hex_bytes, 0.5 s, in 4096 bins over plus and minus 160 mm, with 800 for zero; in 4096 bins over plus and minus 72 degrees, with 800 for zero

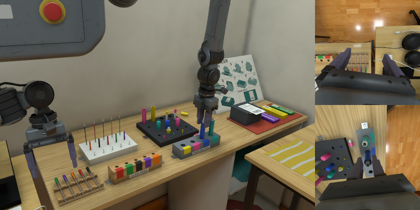R 205 504 970, 0 100 1, 59 1 -81, 29. L -275 454 588, 15 97 -19, -93 7 -37, 94. Base. Camera 624, 1 40 92, 100 -2 0

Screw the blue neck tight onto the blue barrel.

7FB7FD8008007FE15BAFF800800800800800800000800800800
